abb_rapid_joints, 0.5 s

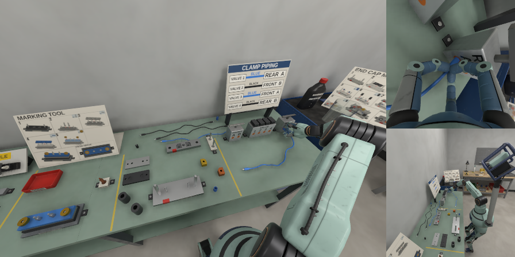R joints 61 61 63 67 46 -44, 476 -580 42, 71 -4 -70, 32 -87 37, 2, tips 0 -10 134, 5 3 130, -9 7 135. Torso joints 298. Base. Head -15 45. Camera 50 189 673, 68 -18 -71, -26 -97 0
MoveAbsJ [60.8,60.9,63.0,66.6,46.3,-44.1], vmax, fine, tool0;
g_MoveTo 1.7;
Set_thumb [0.0,-9.7,134.1];
Set_index [5.2,3.1,129.8];
Set_middle [-8.6,6.7,134.8];
Set_torso [298.5];
Set_base [0.0,0.0,0.0];
Set_head [-14.9,45.0];

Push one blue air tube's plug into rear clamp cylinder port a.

MoveAbsJ [60.8,60.9,62.9,66.6,46.3,-44.1], vmax, fine, tool0;
g_MoveTo 20.0;
Set_thumb [0.0,-18.3,132.6];
Set_index [15.3,9.1,132.3];
Set_middle [-16.2,9.5,132.0];
